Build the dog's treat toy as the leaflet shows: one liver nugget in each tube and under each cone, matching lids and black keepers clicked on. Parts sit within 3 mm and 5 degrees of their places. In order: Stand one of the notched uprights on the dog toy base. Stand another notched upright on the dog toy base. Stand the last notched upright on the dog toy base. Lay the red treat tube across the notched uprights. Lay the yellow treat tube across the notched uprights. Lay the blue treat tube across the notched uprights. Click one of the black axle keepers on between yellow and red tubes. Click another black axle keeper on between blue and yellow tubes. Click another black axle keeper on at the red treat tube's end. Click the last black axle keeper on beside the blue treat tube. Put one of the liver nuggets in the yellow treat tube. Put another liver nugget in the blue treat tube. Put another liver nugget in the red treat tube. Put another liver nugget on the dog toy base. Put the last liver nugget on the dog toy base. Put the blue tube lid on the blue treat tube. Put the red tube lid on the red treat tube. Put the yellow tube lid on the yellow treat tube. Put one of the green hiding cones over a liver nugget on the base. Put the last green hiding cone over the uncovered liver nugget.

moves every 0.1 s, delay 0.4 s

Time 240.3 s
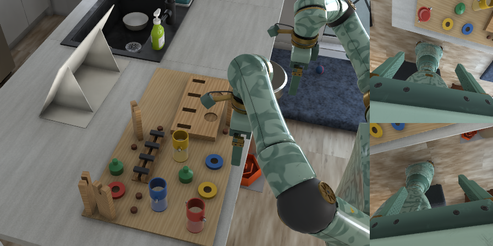C546 R578691477499600500525500597110e620666528 L533686410500600499525501597110e549643341

hold
R501496500e503495500 L501496500
R502489499e507484498 L502488500e504488500
R502481499e509474497 L502480499e507480500
R502477499e508472497 L502477499e507477501
R500478500e506474497 L500479499e505478501
R499485500e505480498 L499485500e503483501
R498494500 L498494501
L499500500
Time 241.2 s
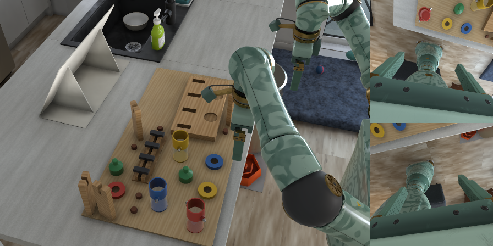C546 R579685477499600500525501597110e622660527 L533680410500600499525501597110e551639341

hold
hold
hold
R501499500 B500500501
B502501506
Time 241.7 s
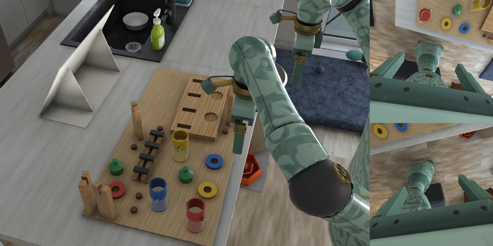C546 R578680477499600500525500597110e624652527 L533676410500600499525501597110e552632342

B506502515
B511504526
B515506537
B518508546
B521509554
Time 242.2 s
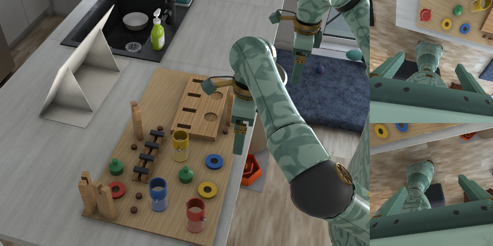C546 R577680477499600500524501597110e623652526 L532676409500600499524501597110e552632341

B523511561
B525512567
L500500499 B527512570
B528512571
B527513571
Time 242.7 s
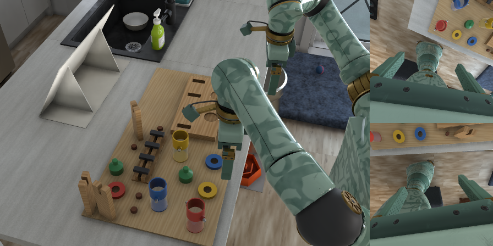C546 R555680464499600499509501600110e596652521 L522676390500600499508501600110e552632328

B526513570
B525512566
B524510560
B521509553
B518507545
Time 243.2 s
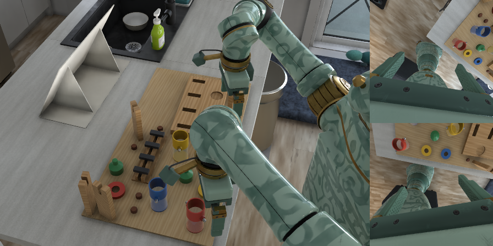C546 R526680437500600499483501599110e552652502 L512676356501600499483501599110e557632304

B514506536
B510504526
B506503515
hold
hold
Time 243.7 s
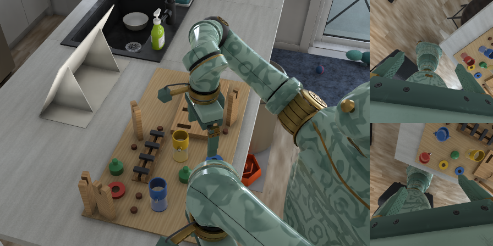C546 R508680410500600499465500594110e519652479 L510676329501600500464501593110e565632286

hold
hold
hold
R495499506501507501500
R488499514502514502500
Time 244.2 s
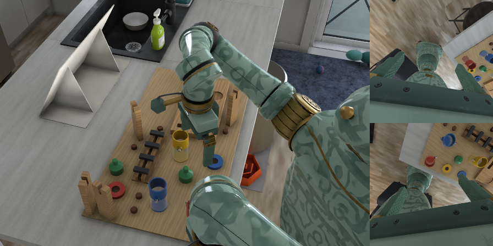C546 R506680405500600499461500592110e512652472 L510676324501600500461501592110e568632281

R481498523503523504500e513495513
R475498529504529506500e518492516
R472497532504532508500e516495515
R472498532504533508500e512500513
R472498532503533509500
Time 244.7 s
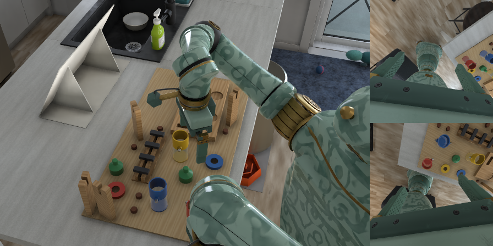C546 R502680409498600501474498596110e513652474 L511676324501600500461501592110e568632281

R472498532502532509500
R472497532502532510500
R472497532501532511500
R472497532501532511500
R471497532500532512500
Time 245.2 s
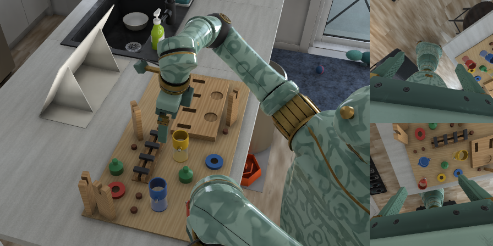C546 R489679424490599510526493596110e520651481 L511676324501600500461501592110e568632282

R471497532499532513500
R471497532499531514500
R472497533499531514500
R472497532498531514500
R471497532497530515500
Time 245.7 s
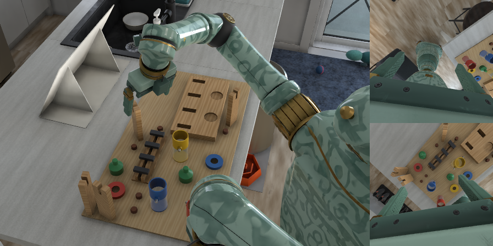C546 R473678443480596520578503562110e523653485 L511676324501600500461501592110e568632282

R471497532496529516500
R471497532496529517500e501503502
R472496532496529517500
R472495532495529518500
R471497532494528518500
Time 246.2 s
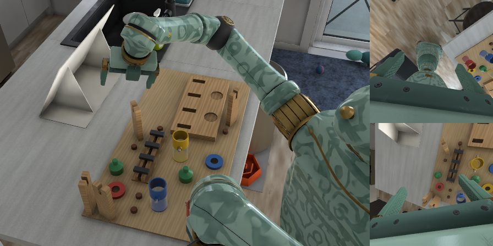C546 R459677459471591530596527512110e524656487 L511676324501600500461501592110e568632282

R471497532493528518500
R471496532493527519500e495503497
R471496531493527520500e495501496
R472496531493526521500e495501496
R472496531492525521500e494501495
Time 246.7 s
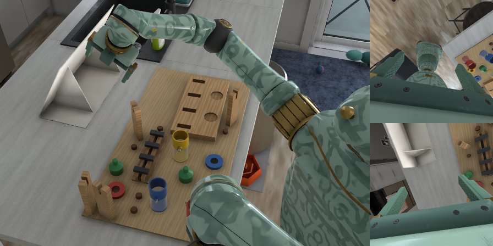C546 R444676476463584539577552461110e522659487 L511676324501600500461501592110e568632282

R471496532491525522500e491503493
R471496531491524522500e490502491
R471497531490524522500e489499488
R471496531490523523500e488498486
R472496530490522523500
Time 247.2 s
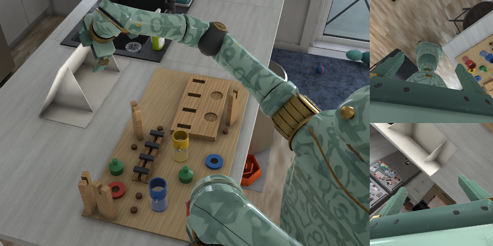C546 R430674493455576547529562427110e519660484 L511676324501600500461501592110e568632282

R477496524492517520500
R483497517494512515500
R490498509497506509500
hold
hold
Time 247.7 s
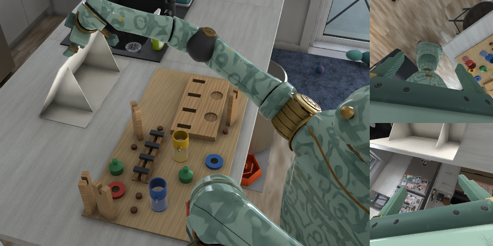C546 R416673510449567554473548416110e513659477 L511676324501600499461501592110e568632282

hold
R500499500500500500500
hold
R504501498499499498500
R511505495498496495500
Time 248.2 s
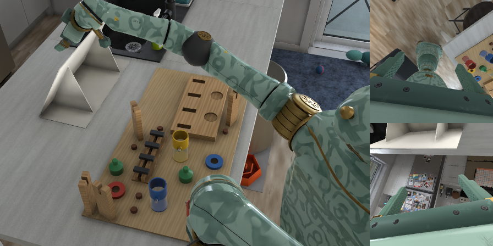C546 R412672513447563556462541417110e510660473 L511676324501600500461501592110e568632282

R518514492496493492460
R524524490494491489500
R528531488492489486500
R529533487492488485500
R529534487492488485500
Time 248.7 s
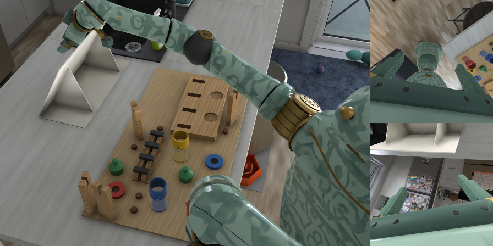C546 R415674512448567553467541415109e511660475 L510676324501600500461501592110e568632282

R529534487492489485500
R530534487492489485500
R530534487492489485500
R530533487492488485500
R531533487492488485500
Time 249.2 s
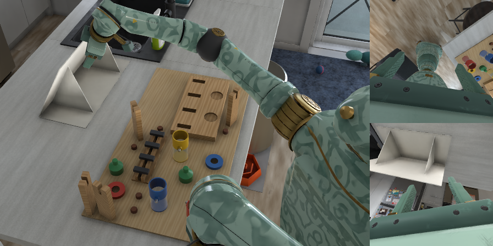C546 R428690505457584534493535406070e520666486 L511676324501600500461501592110e568632282

R531533487492489485500
R531533487492489485500
R530532487492489485500
R530531488492489485500
R525527490493491488500
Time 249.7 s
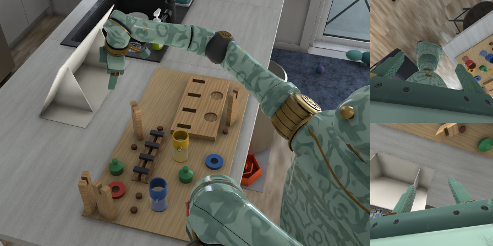C546 R443708499475596515520520404070e526673493 L511676324501600500461501592110e568632282

R517522494496494492500
R509514497498497496500
hold
R501501499
hold
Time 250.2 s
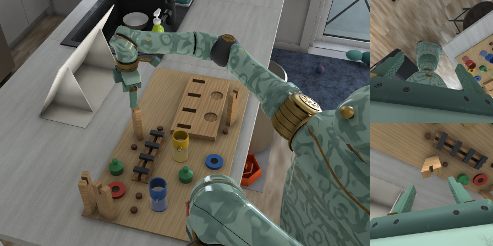C546 R457723493497600500539502408070e530677496 L511676324501600500461501592110e568632282

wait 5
R504501502501499499500
R506503504502498499500
R505507504
R503511502
R501517500
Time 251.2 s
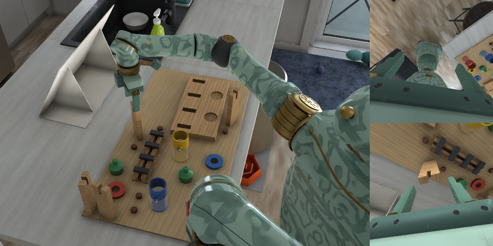C546 R458726492499600499541500409070e530678496 L511676324501600500461501592110e568632282

R500521500
R500519500
R501513500
R501506500
hold
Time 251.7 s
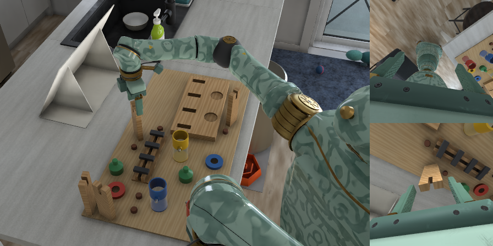C546 R460732493500600501542501409070e532680497 L511676324501600500461501592110e568632282

hold
R500499500500500500466
hold
hold
hold
hold
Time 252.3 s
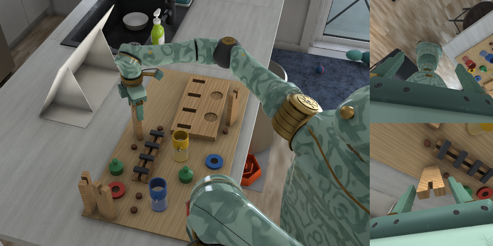C546 R460737493500600501542501409070e532680497 L511676324501600500461501592110e568632282

hold
R501490500
R502479501500499500500
R505470505500498500500
R510468510500496500500
R517475519501493500500
R523484527502489499500
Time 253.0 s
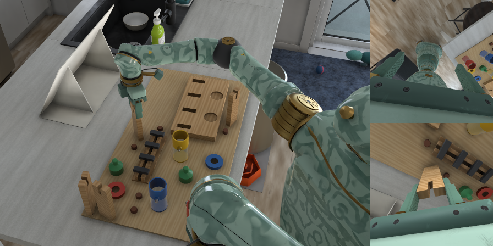C546 R460737493500600501542501409049e532680497 L511676324501600500461501592110e568632282

R530493534502486499500
R534498539502484499500
R536500542503484498500
R536500542503483498500e530502510
R536500542503483498500e532494509 Le501499500
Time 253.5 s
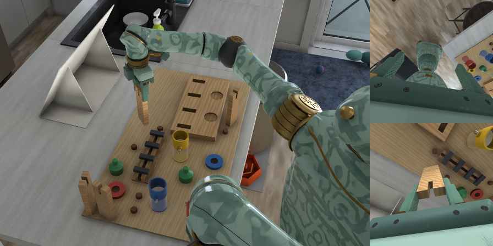C546 R466723501500600502551502414049e537682500 L511676324501600500461501592110e568632282

R536500543503483499500e532489507
R536499542503483499500e531486506
R536498542503484499500
R536498542503484499500
R535499542502484499500
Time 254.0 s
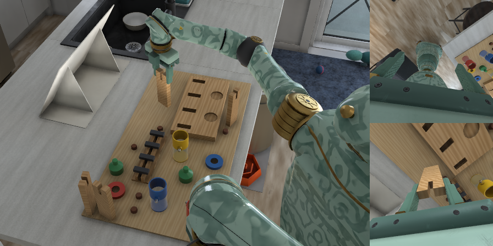C546 R484723521501600506574504433049e553684505 L510676324501600500461501592110e568632282

R534499541502484499500e519498500
R532500538503485499500
R525503529503488500500
R517506519502492500500
R510510511501496500500e504498501
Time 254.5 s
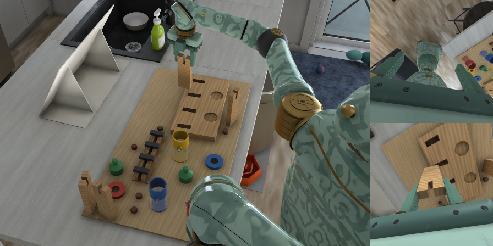C546 R503722543500599511591505458049e567679507 L511676324501600500461501592110e568632281

R505512506500498499500
R502508502
hold
hold
hold
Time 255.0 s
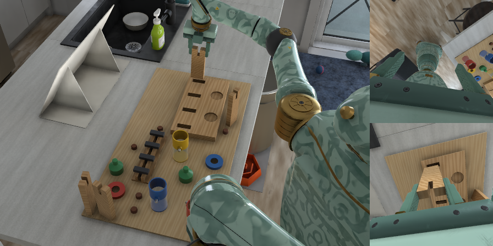C546 R515725557498599514597505476049e573679507 L511676324501600500461501592110e568632282

R502503501
R503507501501500501500
R502508501
R501505500
R502502498
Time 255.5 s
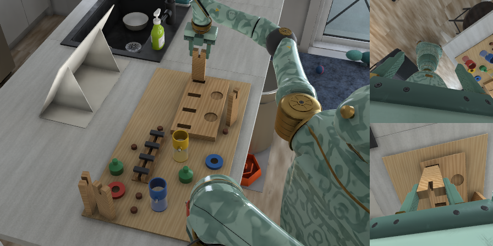C546 R515727557499599514597504477049e573679507 L511676324501600500461501592110e568632282

R503500497499500500500
R502500501496500499500
R500501506493500499500
R499503509491500498500
R499504509491500498500
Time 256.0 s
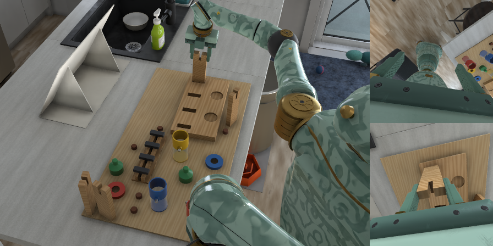C546 R516730557498599515597505477049e575681507 L510676324501600500461501592110e568632282

R499505506
R500506502
R500506501
R501506501
hold
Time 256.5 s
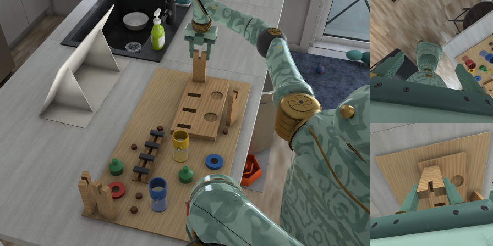C546 R516732561500600501597501477049e566679507 L510676324501600499461501592110e568632282

hold
hold
hold
hold
hold
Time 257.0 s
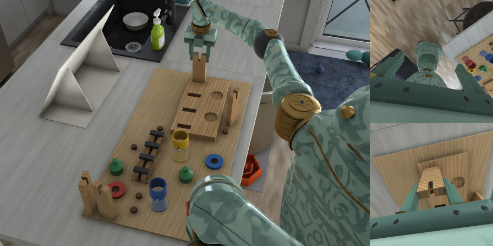C546 R516735561500600501597500477049e564680507 L511676324501600500461501592110e568632282

hold
hold
R501500501501500500512
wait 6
R500490500
R500479499
R501471497500503500500
R504470494500506499500e504489500
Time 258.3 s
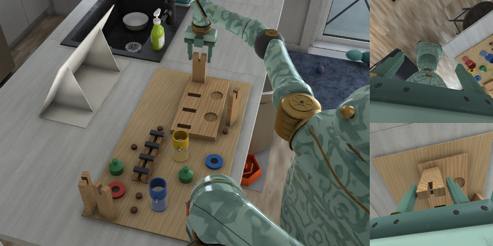C546 R516735561500600502597500477061e565680507 L511676324501600500461501592110e568632282

R507476489500512498500
R510484484501518497508
R514492478501525496500
R516497474501529496500
R517500472501531496500e526505499
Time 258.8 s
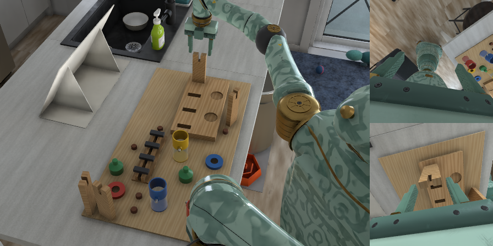C546 R517724560500600502596500473061e565676507 L511676324501600499461501592110e568632282

R517500472501531496500e522505499
R516500472501531495500e521499497
R517501471500532495500
R517500471500532495500
R516500471501531495500e517497496
